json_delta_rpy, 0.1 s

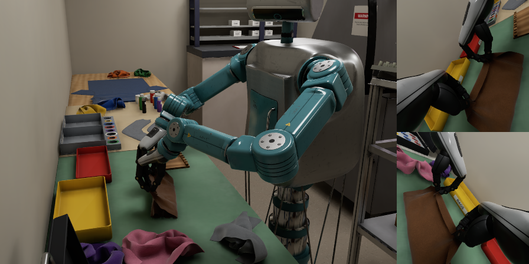R 490 -58 85, 3 2 -100, 93 36 4, 0, tips 16 42 123, 22 55 125, 4 54 124. L 509 77 85, 3 -2 -100, -78 63 -4, 0, tips 14 -42 122, 21 -55 125, 4 -54 123. Base. Camera 670 1115 589, -27 -91 -31, -96 28 0

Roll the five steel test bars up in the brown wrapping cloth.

{"left": {"position": {"x": 0.0, "y": 0.0, "z": -0.5}, "grip": 0.01}}
